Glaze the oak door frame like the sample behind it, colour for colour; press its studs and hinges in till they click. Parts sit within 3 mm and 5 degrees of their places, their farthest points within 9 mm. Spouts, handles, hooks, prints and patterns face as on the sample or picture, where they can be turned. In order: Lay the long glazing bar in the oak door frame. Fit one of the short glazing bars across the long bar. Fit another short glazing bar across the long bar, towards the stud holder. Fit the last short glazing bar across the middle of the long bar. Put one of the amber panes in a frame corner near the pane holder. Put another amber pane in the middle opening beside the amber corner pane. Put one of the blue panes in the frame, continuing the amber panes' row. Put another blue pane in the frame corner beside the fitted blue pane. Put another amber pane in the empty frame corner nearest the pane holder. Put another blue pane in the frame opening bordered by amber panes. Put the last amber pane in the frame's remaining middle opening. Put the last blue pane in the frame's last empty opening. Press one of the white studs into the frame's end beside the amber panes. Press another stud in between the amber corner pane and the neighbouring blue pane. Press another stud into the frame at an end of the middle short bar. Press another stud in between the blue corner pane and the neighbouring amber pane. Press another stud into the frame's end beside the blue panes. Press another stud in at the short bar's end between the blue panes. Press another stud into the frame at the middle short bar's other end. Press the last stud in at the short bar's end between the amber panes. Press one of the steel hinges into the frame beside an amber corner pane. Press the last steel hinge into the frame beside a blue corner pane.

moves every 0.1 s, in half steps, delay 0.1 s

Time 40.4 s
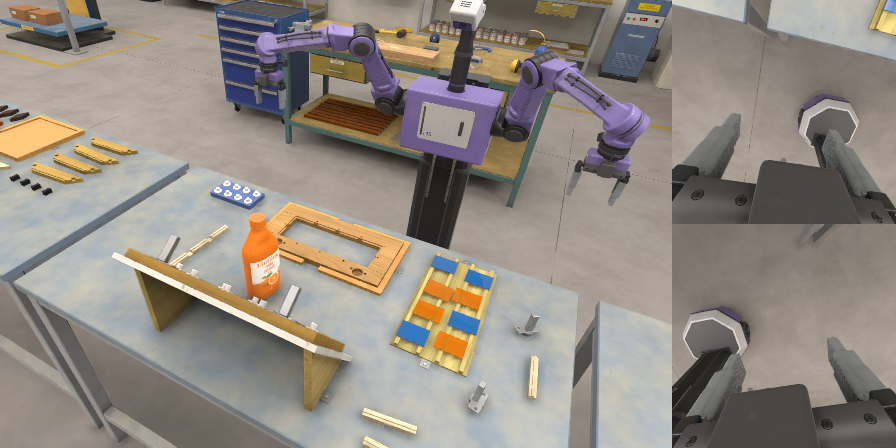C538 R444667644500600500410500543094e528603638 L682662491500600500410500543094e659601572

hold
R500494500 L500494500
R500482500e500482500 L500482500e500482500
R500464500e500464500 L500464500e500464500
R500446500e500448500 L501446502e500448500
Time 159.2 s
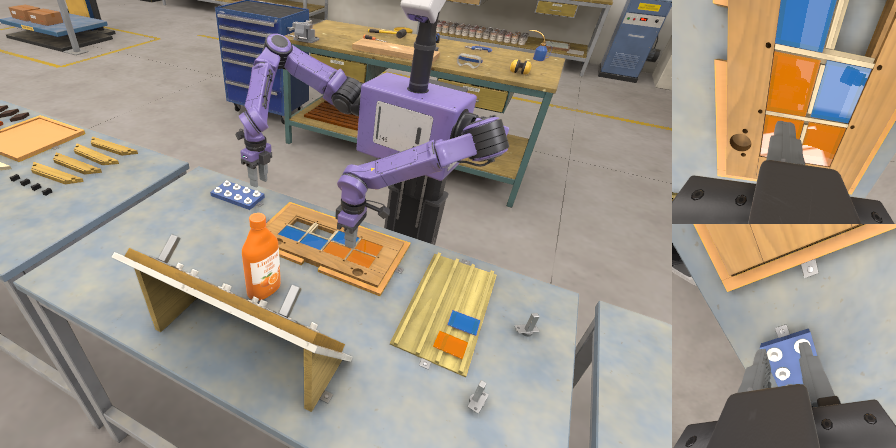C538 R444698552500600500442500419035e454612630 L518708489500600499546500589000e593615479

L478540531
L493538507
L500530500
L503518500
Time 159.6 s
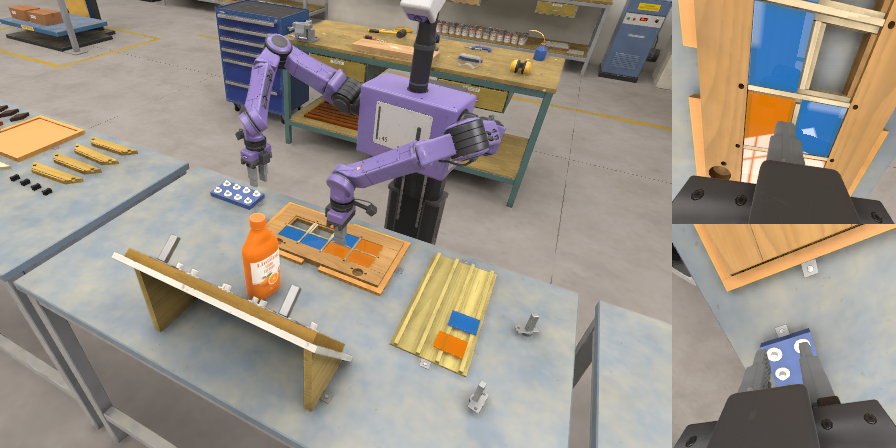C538 R444698552500600500442500419035e454612630 L513714496500600500546500589000e585618482

L503508505
L503502508
L503498508
L503494505
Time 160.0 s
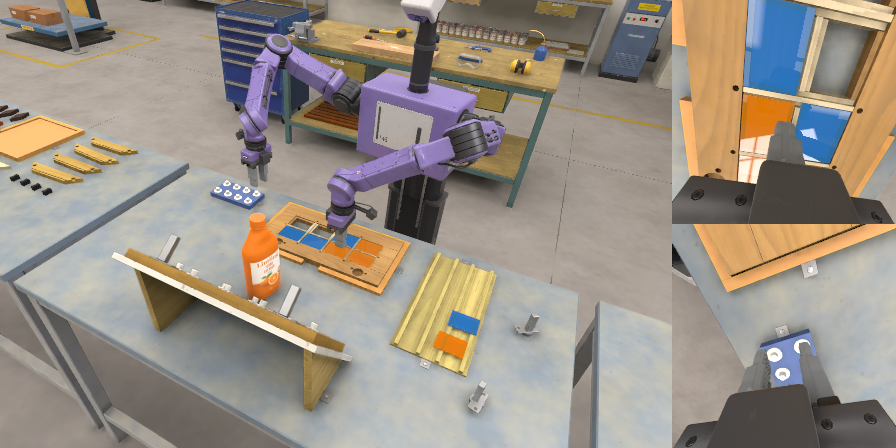C538 R444698552500600500442500419035e454612630 L513717497500600500546500589000e584619482

L503488505e506496498
L510490517e506494498
L516494530
L515502528
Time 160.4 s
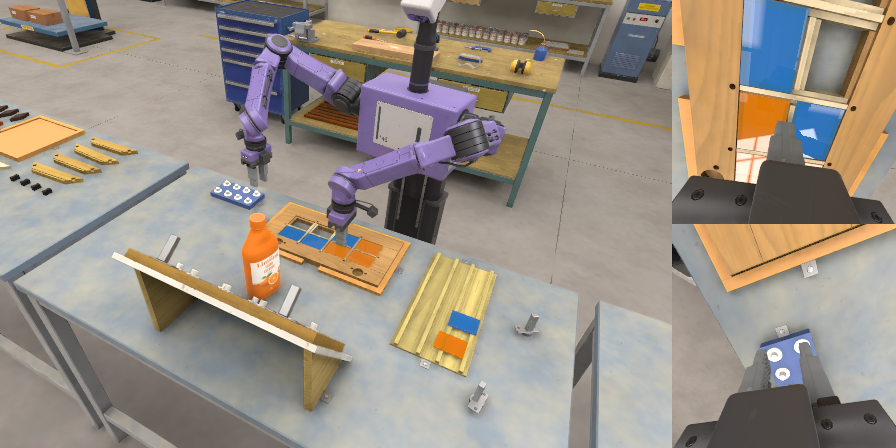C538 R444698552500600500442500419035e454612630 L514715498500600500546500589000e585618482

L509510516
L503514505
hold
L500490500
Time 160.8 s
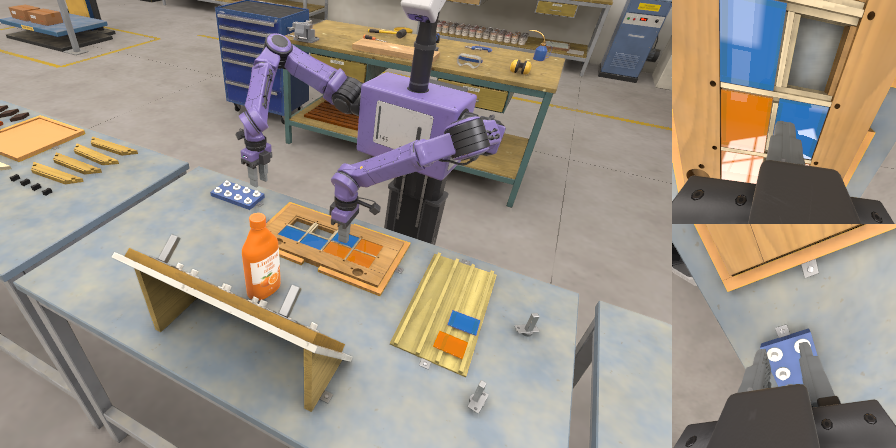C538 R444698553500600500442500419035e454612630 L516716502500600500546501589000e585617483

L500468500
L500466500
hold
hold
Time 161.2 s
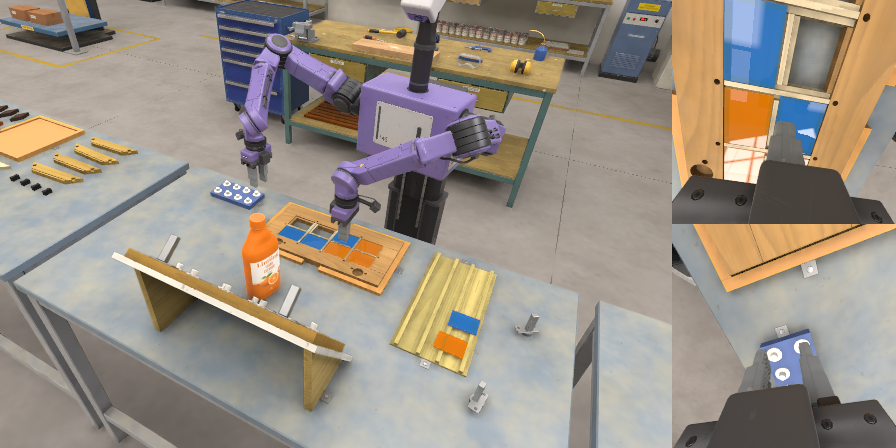C538 R444698552500600500442500419035e454612630 L516713502500600500546501589000e586615483

L500500500
hold
hold
L509484491500500500540
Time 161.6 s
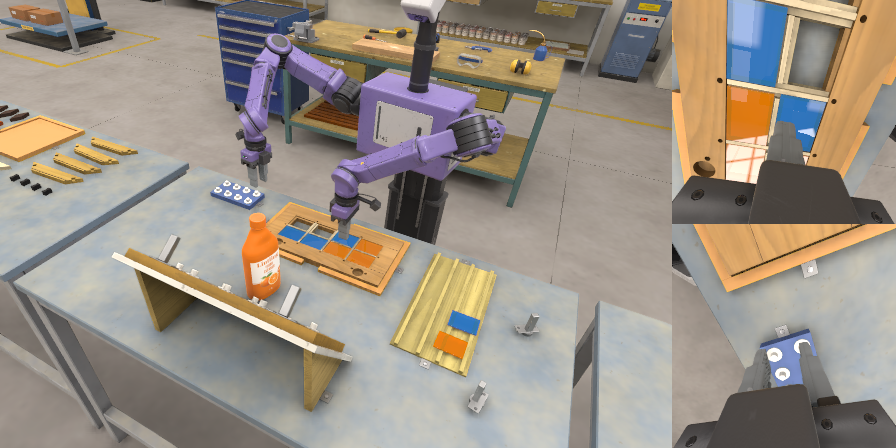C538 R444698552500600500442500419035e454612630 L516712502500600500546500589000e586615483

L517470476500500500540
L540468442500500500540e559492476
L561478413500502500526e579502466
L576490393e594508463
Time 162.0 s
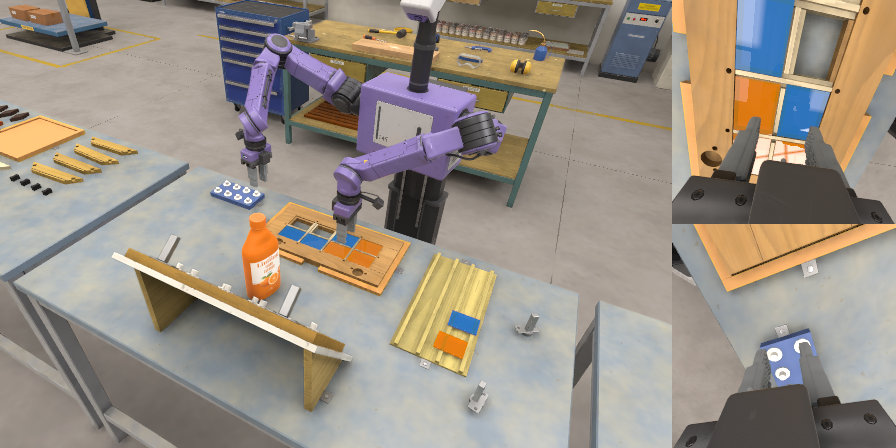C538 R444698553500600500442500419035e454612630 L518709498500600500546501589053e590613482

L582496383e596512466
L582498383e594514473
L582500383e590518478
L583500385e584520484
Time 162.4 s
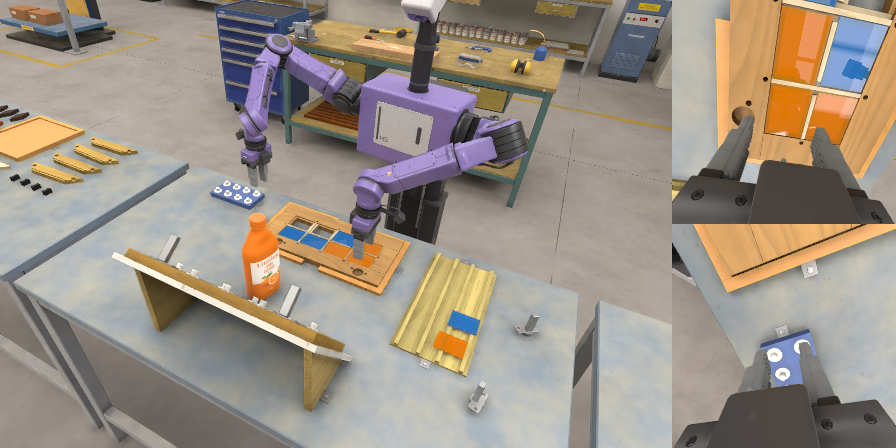C538 R444698552500600500442500419035e454612630 L531707479499600500546500589066e607615476

L582500383e580522488
L582500383e575524491
L582502383e565522495
L582502383e557524497
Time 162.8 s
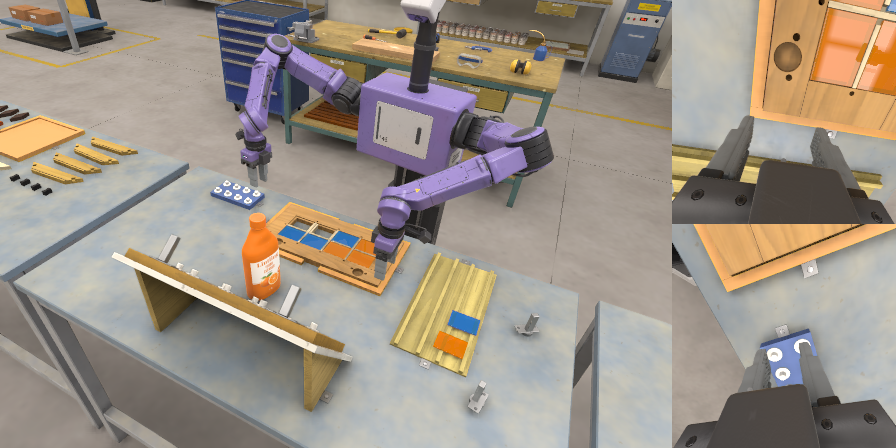C538 R444698552500600500442500419035e454612630 L545707459499600500546500589066e621619473

L582500383e550526499
L582500383499500498500e543526499
L583500385e533526499
L583500385e525528497
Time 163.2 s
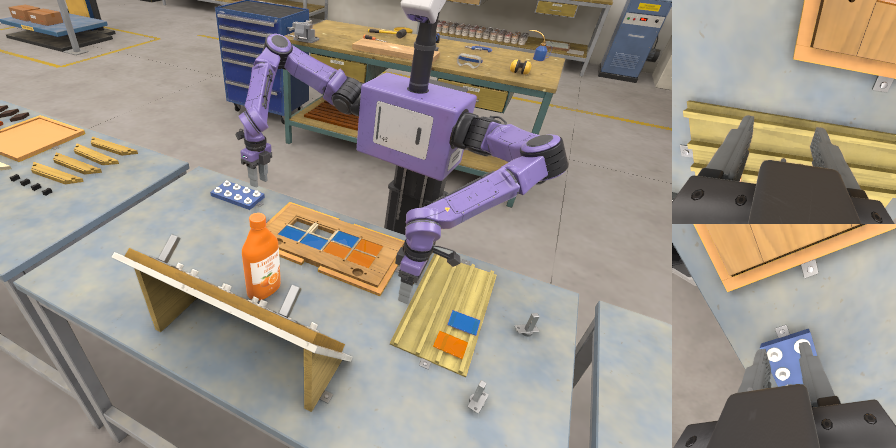C538 R444698552500600500442500419035e454613630 L559707439499600500546500589066e630623473

L582500383
L582502383
L576508390500502500500
L559524414
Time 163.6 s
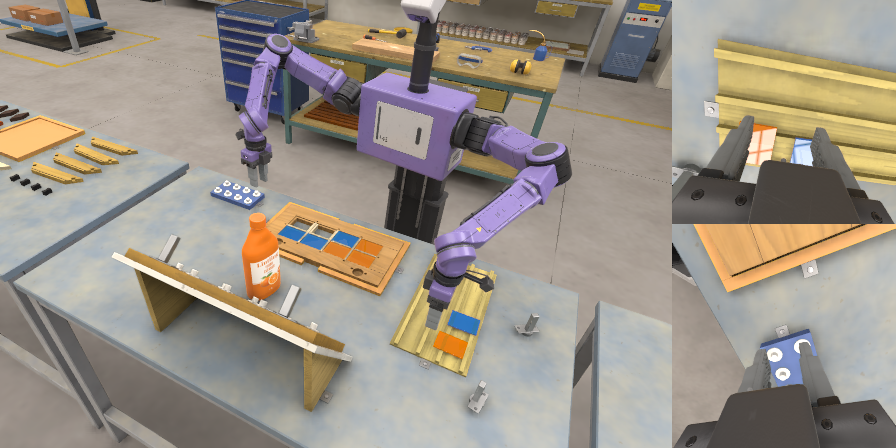C538 R444698552500600500442500419035e454613630 L573708419500600500546500589066e634628472

L537536445
L518532473
L505518489497500500500
hold
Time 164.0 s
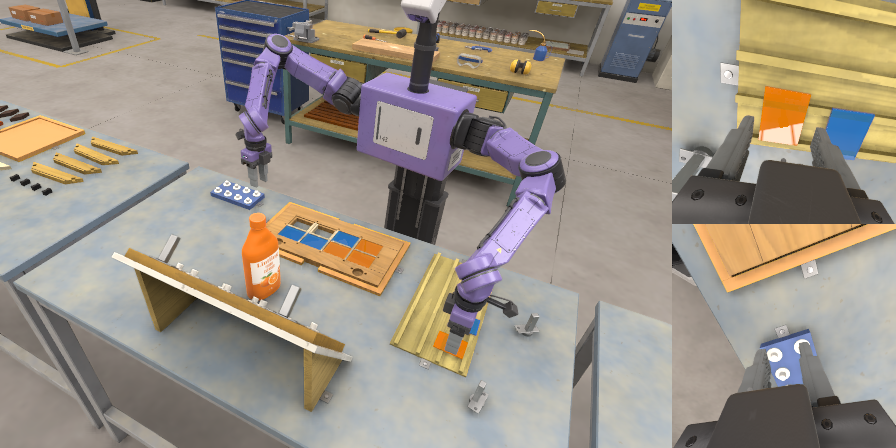C538 R444698552500600500442500419035e454613630 L581712408500600501547499588066e631632471

hold
hold
hold
L495482506500500500460
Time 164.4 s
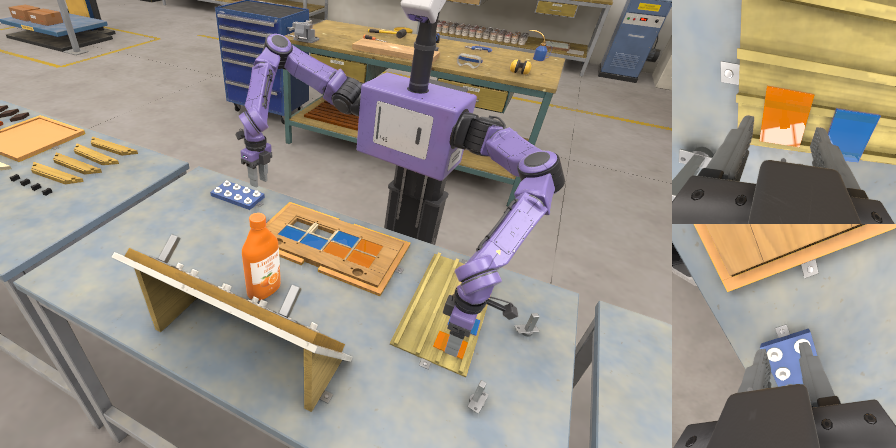C538 R444698552500600500442500419035e454613630 L581713407500600500547500588066e631632471

L487466519500500500460
L465462547500500500460
L444474576500500500474e512474506
L426486596e506478505
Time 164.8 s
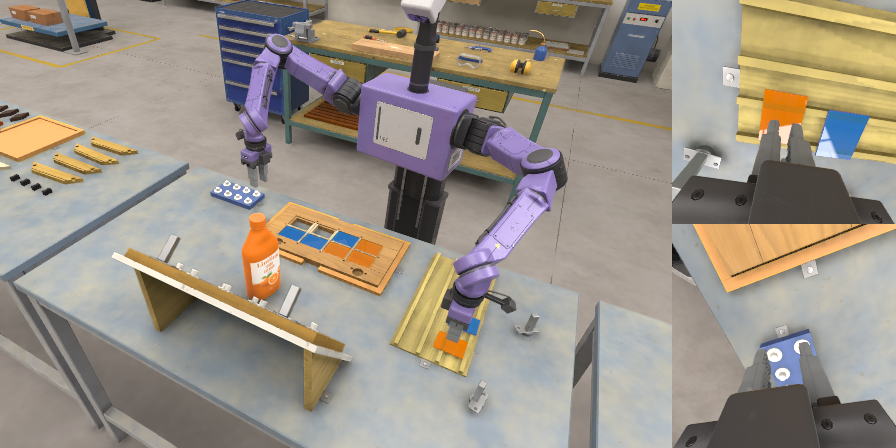C538 R444698552500600500442500419035e454612630 L579709410500600500547500588011e632630471

L421494603
L419498604
L419500604
L420500605
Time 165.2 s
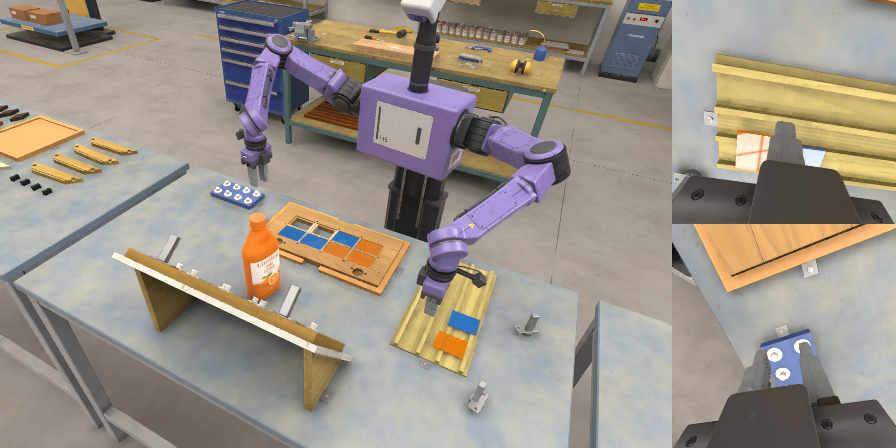C538 R444698552500600500442500419035e454612630 L566707427500600499547501588000e632625472

L420500605502498499500e461480500
L420500605
L420500605
L420500605501500502500
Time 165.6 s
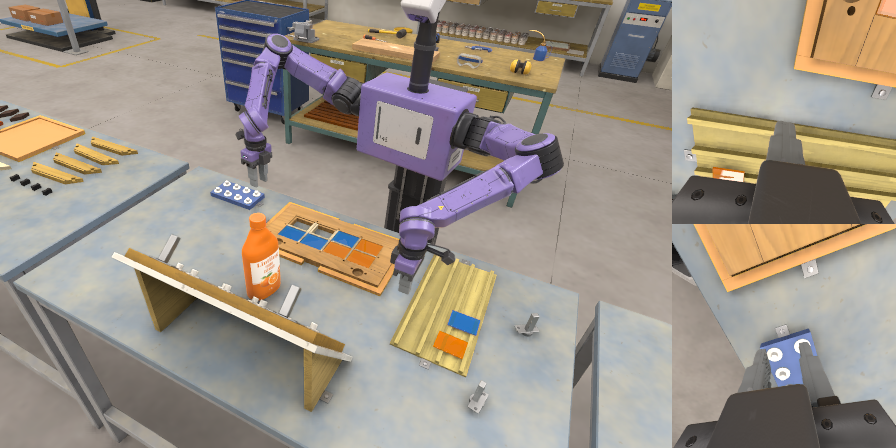C538 R444698552500600500442500419035e454612630 L553707445501600500547500589000e625621472

L419500604e436480506
L419500604e433484508
L419500604e425486511
L422500604e421486517
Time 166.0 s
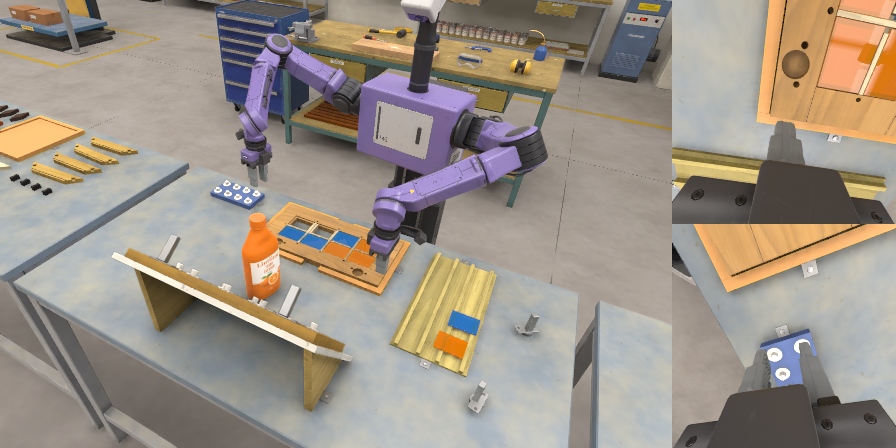C538 R444698552500600500442500419035e454612630 L539707462500600500546500589000e614618474

L420500605e417488522
L420500605500498500500e415490526
L421502603e413494530
L424510597e414502531
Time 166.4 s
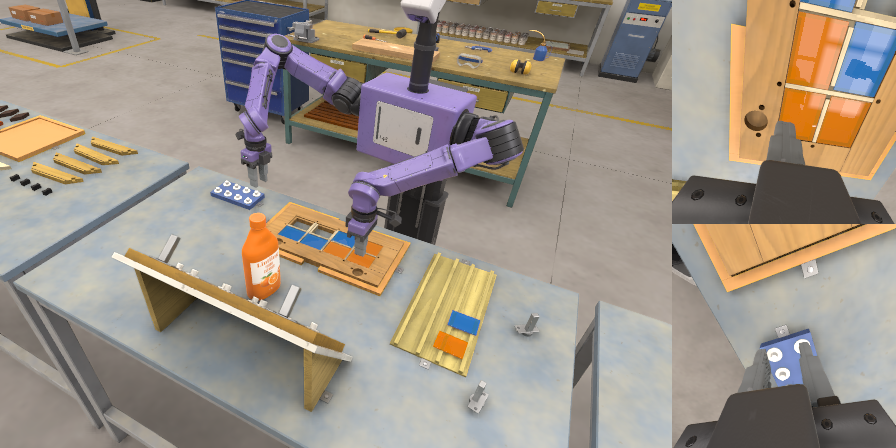C538 R444698552500600500442500419035e454612630 L525708480500600500546500589000e600615477

L434522586
L456534558
L479542529
L496538508
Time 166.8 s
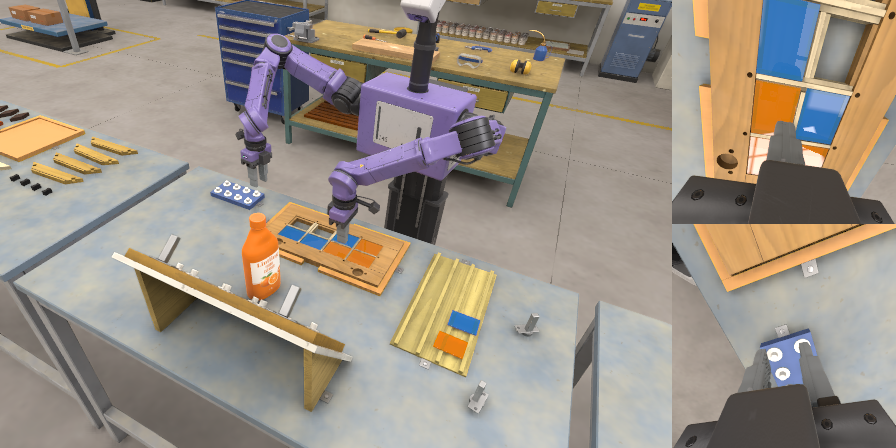C538 R444698553500600500442500419035e454612630 L513711495501600500546500589000e586616482

L500530500
L503518500
L502508503
L503502508
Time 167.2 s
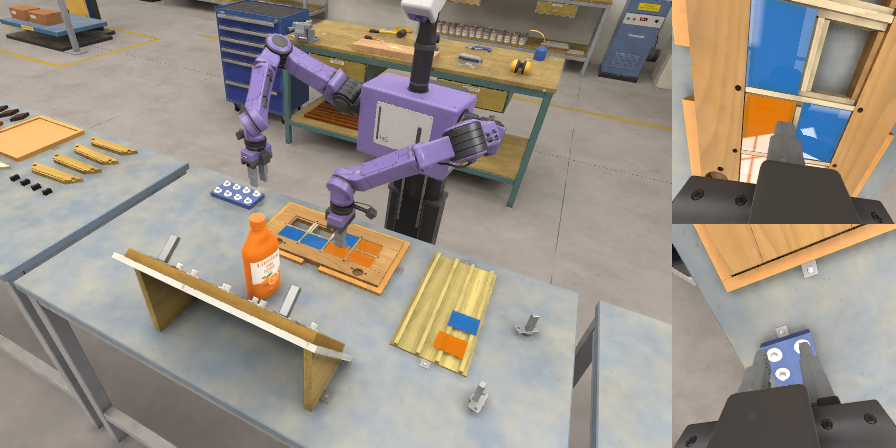C538 R444698552500600500442500419035e454612630 L513716496500600500546500589000e584619482

L503498508
L503492505
L503488505
L510490517
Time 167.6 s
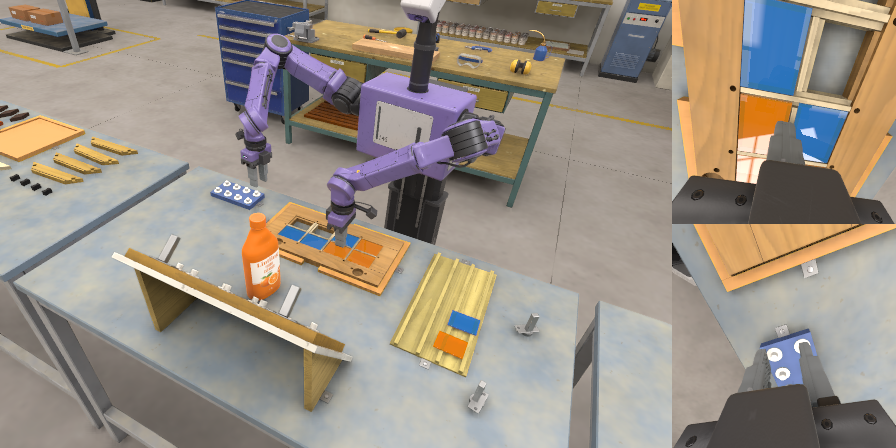C538 R444698552500600500442500419035e454612630 L513716497500600500546500589000e584618483

L516496530
L515504528
L509508516
L503512505e499510496
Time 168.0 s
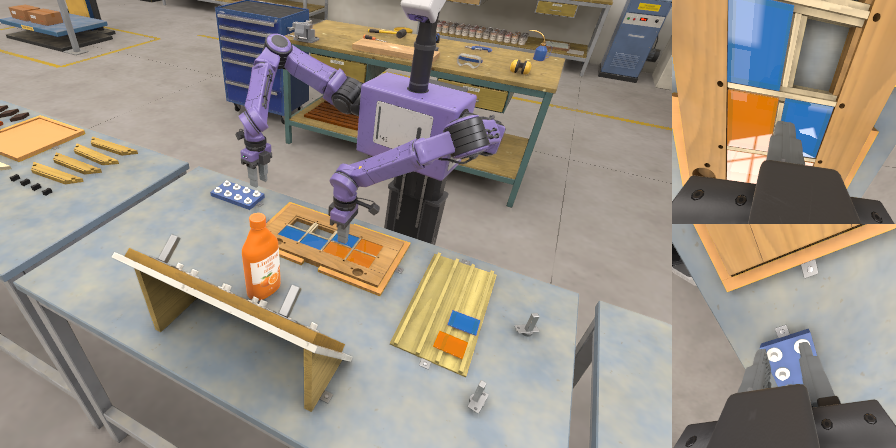C538 R444698552500600500442500419035e454612630 L515715501500600500546500589000e584616483

hold
L500490500
L500470500
L501468502
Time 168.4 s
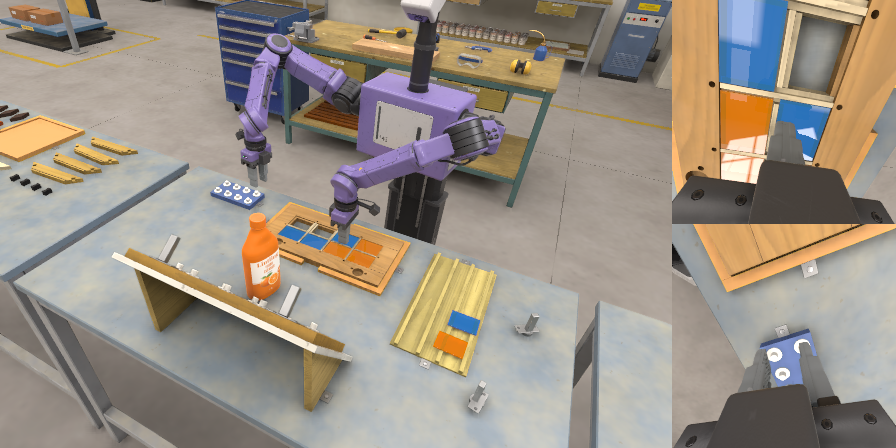C538 R444698552500600500442500419035e454612630 L516716502500600500546500589000e584617483

hold
L500494500
hold
hold
